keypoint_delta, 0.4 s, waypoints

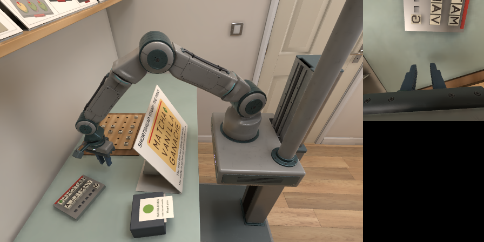R -345 643 512, -1 100 0, -95 -1 31, 26. Base. Camera 710, -2 64 77, 100 3 0

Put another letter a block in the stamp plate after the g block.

R539505652503499511499500493 B500500500
